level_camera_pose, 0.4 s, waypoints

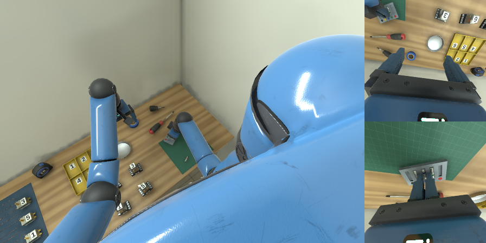R -57 901 447, -29 95 15, -46 -1 -89, 9. L -248 658 369, 0 100 0, -79 0 -62, 94. Camera 928, 0 86 51, 100 0 0
R486725362471595515454499411009 L438664342500600500421500438094

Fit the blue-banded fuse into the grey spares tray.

R488711361471595514454499411049
